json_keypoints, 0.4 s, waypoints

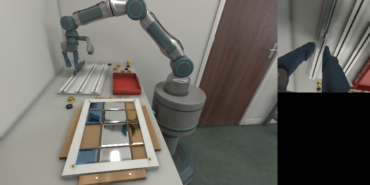R 685 -123 83, 1 0 -100, -100 7 -1, 27. Base. Camera 440 808 405, -17 -86 -48, -99 15 8
{"arm": {"points": [684.4, -122.4, 202.6, 708.6, -124.2, 82.8, 661.8, -120.8, 82.5]}, "base": [0.0, 0.0, 0.000]}

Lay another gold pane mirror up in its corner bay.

{"arm": {"points": [689.6, -121.7, 155.0, 710.7, -123.2, 35.1, 669.9, -120.2, 34.9]}, "base": [0.1, 0.0, 0.000]}
